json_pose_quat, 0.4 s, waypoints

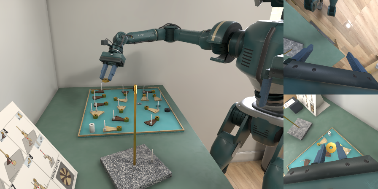R 472 -528 211, 59 31 -74, 47 -88 0, 33. L 379 174 292, 0 0 -100, 0 100 0, 110. Base. Camera 936 307 504, -59 -72 -37, -78 62 2
{"right": {"position": [0.472, -0.528, 0.211], "rotation": [0.085, -0.906, -0.224, -0.349], "gripper": 0.033}, "left": {"position": [0.379, 0.174, 0.292], "rotation": [0.001, -0.001, 1.000, 0.000], "gripper": 0.110}, "base": [0.000, 0.000, 0.000]}

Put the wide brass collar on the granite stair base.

{"right": {"position": [0.517, -0.396, 0.274], "rotation": [0.108, -0.891, -0.275, -0.345], "gripper": 0.001}}
